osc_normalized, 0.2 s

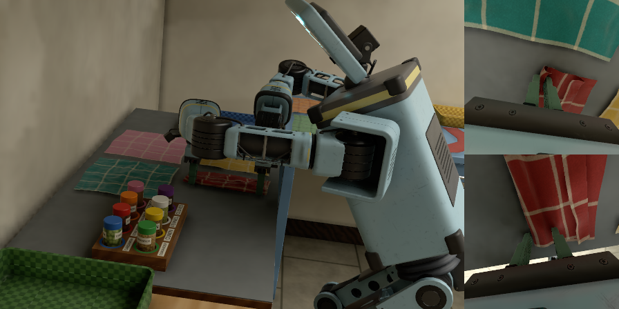R 368 1 14, 0 0 -100, 32 -95 0, 37. L 564 68 14, 2 1 -100, 30 -95 0, 10. Base. Camera -132 1536 720, 34 -87 -35, -91 -40 11

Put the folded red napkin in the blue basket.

[0.005, -0.020, -0.001, 0.000, 0.000, 0.000, 0.42, 0.000, 0.000, 0.000, 0.000, 0.000, 0.000, 0.87, 0.000, 0.000, 0.000]
